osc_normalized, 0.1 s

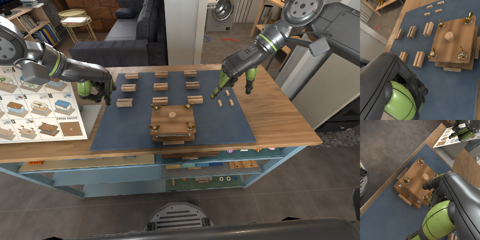R 421 -184 195, 1 0 -100, -12 99 -1, 72, tips 15 -12 123, 15 106 124, 6 44 74, -9 40 66, -21 39 60. L 417 189 188, -1 0 -100, -64 77 1, 0, tips 21 -43 81, 18 -44 123, 7 -44 74, -10 -41 66, -22 -39 59. Base. Head -4 51. Camera 97 -5 480, 63 -4 -78, -7 -100 0

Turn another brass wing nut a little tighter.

[-0.001, -0.005, 0.002, 0.001, -0.004, -0.016, -0.50, 0.000, 0.000, 0.000, 0.000, 0.000, 0.000, 0.000, 0.000, 0.000, 0.000, 0.000, 0.000, 0.000, 0.000, 0.000, 0.000, 0.000, 0.000, 0.000, 0.000, 0.000, 1.00, 0.000, 0.000, 0.000, 0.000, 0.000, 0.000, 0.000, 0.000, 0.000, 0.000, 0.000, 0.000, 0.000, 0.000, 0.000, 0.000, 0.000, 0.000, 0.000, 0.000]
